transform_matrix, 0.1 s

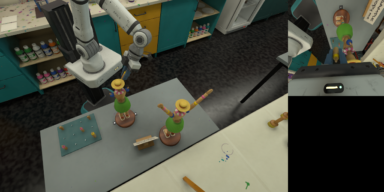R 438 -55 1086, -22 -42 -88, 89 -46 -1, 18. Base. Camera 843 -414 1662, -35 46 -82, 79 61 1
matrix: 0.397 0.890 -0.224 0.438 0.784 -0.456 -0.422 -0.055 -0.477 -0.009 -0.879 1.086; gripper: 0.018
base: 0.000 0.000 0.000

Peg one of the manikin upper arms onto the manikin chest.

matrix: 0.393 0.890 -0.232 0.481 0.775 -0.456 -0.437 -0.067 -0.495 -0.009 -0.869 1.097; gripper: 0.001
